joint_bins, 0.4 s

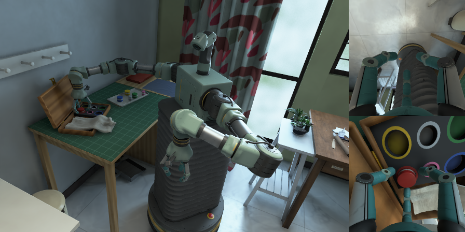R joints 87 45 -97 48 -116 98 46, 600 -468 39, 0 0 -100, -30 96 0, 59, tips 0 -37 146, 33 19 146, -33 19 146. L joints 98 81 -81 131 -123 127 -15, 325 380 175, 0 0 -100, 93 -37 0, 48, tips 0 32 146, 28 -16 147, -28 -16 147. Torso joints 290. Base. Camera 656 945 817, -40 -76 -51, -91 42 8

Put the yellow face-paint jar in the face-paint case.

148 166 123 185 119 141 141 106 128 128 128 128 128 128 128 128 128 128 128 128 128 128 128 128 87 128 128 128 128 128 128 128 128 128 128 128 128 128
